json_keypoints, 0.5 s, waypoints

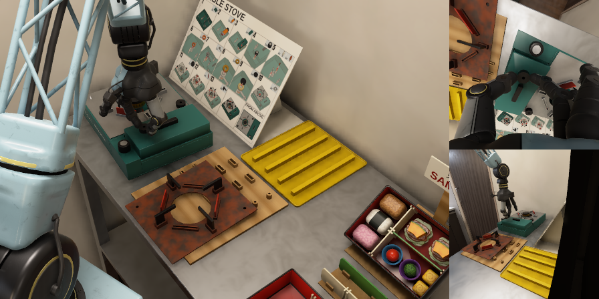R 606 270 129, 0 -1 -100, 6 100 -1, 23, tips 0 -26 175, 30 112 167, 0 21 178, -30 112 167. Camera -116 -457 969, 61 41 -68, 56 -83 1
{"arm": {"points": [606.1, 271.4, 249.0, 605.1, 248.5, 129.2, 607.8, 291.6, 128.8], "thumb": [0.0, -25.6, 175.3], "index": [30.3, 111.9, 167.0], "middle": [0.0, 20.9, 177.8], "ring": [-30.3, 112.0, 166.9]}}

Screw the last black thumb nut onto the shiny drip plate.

{"arm": {"points": [606.8, 271.3, 254.3, 606.1, 255.6, 134.5, 607.8, 283.9, 134.1], "thumb": [0.0, -18.8, 173.5], "index": [30.3, 97.8, 175.6], "middle": [0.0, 10.1, 174.6], "ring": [-30.3, 97.9, 175.5]}}
